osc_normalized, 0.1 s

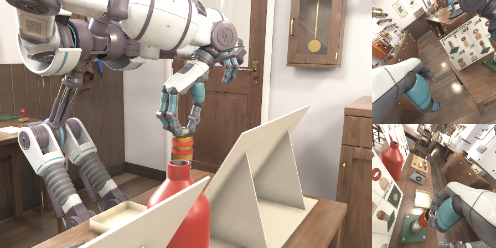R 680 -248 213, 0 1 -100, -42 -91 -1, 21, tips 22 36 153, 34 78 154, 9 77 154. L 567 128 307, 0 0 -100, -100 -1 0, 57, tips 21 -20 153, 30 -96 155, 6 -97 155. Base. Camera 1177 -997 408, -53 82 -20, 84 55 1

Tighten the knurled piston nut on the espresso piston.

[0.002, 0.000, -0.001, -0.010, 0.004, -0.331, 0.90, 0.000, 0.000, 0.000, 0.000, 0.000, 0.000, 0.000, 0.000, 0.000, 0.000, 0.000, 0.000, 0.000, 0.000, 0.000, 0.04, 0.000, 0.000, 0.000, 0.000, 0.000, 0.000, 0.000, 0.000, 0.000, 0.000, 0.000, 0.000]
